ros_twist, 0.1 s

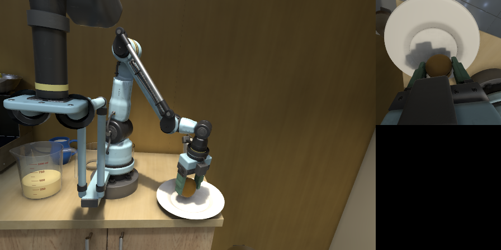R 245 -77 52, -7 13 -99, -89 -46 0, 64. Camera 100 -675 434, 18 95 -27, 98 -16 13

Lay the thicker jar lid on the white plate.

twist: {linear: {x: 0.033, y: -0.017, z: 0.003}, angular: {x: -0.57, y: -0.29, z: 0.03}}
gripper: {position: 0.061}
